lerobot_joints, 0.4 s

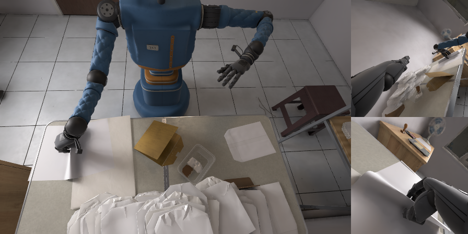R joints 71 14 -9 56 -19 -104 73, 707 -431 768, 1 3 -100, 9 -100 -3, 26, tips 18 29 122, 26 70 124, 6 74 124, -15 72 121. L joints 136 102 -116 135 -70 22 158, 487 281 951, 48 -43 -77, -56 52 -64, 27, tips 57 -103 74, 33 -141 99, 6 -153 101, -22 -144 97. Torso joints 187. Camera 952 -17 1587, -43 9 -90, 7 100 6
{"right_j1.pos": 71.2, "right_j2.pos": 14.3, "right_j3.pos": -9.3, "right_j4.pos": 56.2, "right_j5.pos": -19.2, "right_j6.pos": -104.2, "right_j7.pos": 72.7, "right_grip.pos": 27, "right_thumb_x.pos": 17.6, "right_thumb_y.pos": 29.2, "right_thumb_z.pos": 122.0, "right_index_x.pos": 25.6, "right_index_y.pos": 69.7, "right_index_z.pos": 123.8, "right_middle_x.pos": 5.6, "right_middle_y.pos": 73.6, "right_middle_z.pos": 124.0, "right_ring_x.pos": -14.8, "right_ring_y.pos": 71.7, "right_ring_z.pos": 120.9, "left_j1.pos": 135.5, "left_j2.pos": 101.8, "left_j3.pos": -116.2, "left_j4.pos": 134.7, "left_j5.pos": -69.6, "left_j6.pos": 22.0, "left_j7.pos": 157.8, "left_grip.pos": 29, "left_thumb_x.pos": 57.4, "left_thumb_y.pos": -103.0, "left_thumb_z.pos": 73.9, "left_index_x.pos": 33.1, "left_index_y.pos": -141.0, "left_index_z.pos": 98.9, "left_middle_x.pos": 5.6, "left_middle_y.pos": -152.9, "left_middle_z.pos": 101.3, "left_ring_x.pos": -21.9, "left_ring_y.pos": -144.3, "left_ring_z.pos": 96.6, "t1.pos": 186.7}

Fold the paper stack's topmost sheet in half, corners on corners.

{"right_j1.pos": 71.0, "right_j2.pos": 14.3, "right_j3.pos": -9.5, "right_j4.pos": 55.9, "right_j5.pos": -19.3, "right_j6.pos": -104.0, "right_j7.pos": 72.9, "right_grip.pos": 13, "right_thumb_x.pos": 17.4, "right_thumb_y.pos": 36.6, "right_thumb_z.pos": 120.6, "right_index_x.pos": 25.4, "right_index_y.pos": 63.1, "right_index_z.pos": 122.9, "right_middle_x.pos": 5.6, "right_middle_y.pos": 67.1, "right_middle_z.pos": 123.0, "right_ring_x.pos": -14.5, "right_ring_y.pos": 64.7, "right_ring_z.pos": 120.9, "left_j1.pos": 135.5, "left_j2.pos": 101.8, "left_j3.pos": -116.1, "left_j4.pos": 134.7, "left_j5.pos": -69.6, "left_j6.pos": 22.1, "left_j7.pos": 157.9, "left_grip.pos": 28, "left_thumb_x.pos": 58.2, "left_thumb_y.pos": -103.2, "left_thumb_z.pos": 73.9, "left_index_x.pos": 33.4, "left_index_y.pos": -143.4, "left_index_z.pos": 95.1, "left_middle_x.pos": 5.6, "left_middle_y.pos": -152.5, "left_middle_z.pos": 101.3, "left_ring_x.pos": -21.4, "left_ring_y.pos": -143.8, "left_ring_z.pos": 96.9, "t1.pos": 186.5}
